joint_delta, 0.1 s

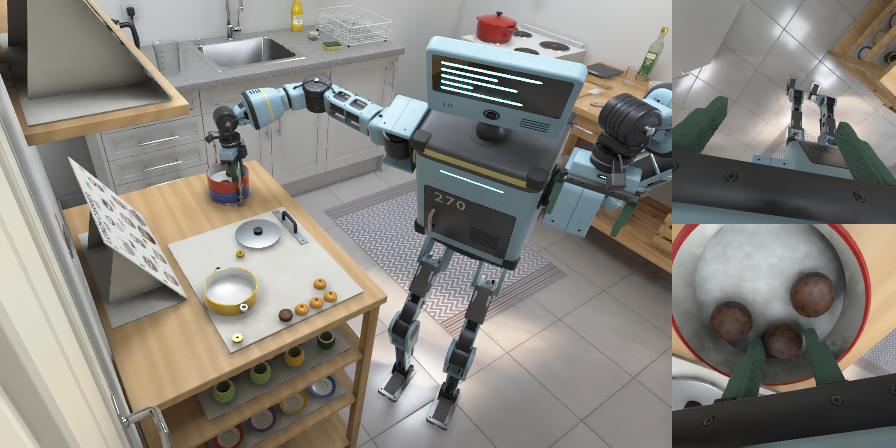R joints 87 106 -82 71 -73 83 33, 221 -750 75, -4 13 -99, -93 -36 -1, 42. L joints 18 140 40 106 147 -97 41, 341 265 435, 0 0 -100, 0 -100 0, 110. Torso joints 440. Base. Camera 1240 226 970, -69 -39 -62, -53 84 6

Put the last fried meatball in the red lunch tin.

R497511558503485553508500 B500500500
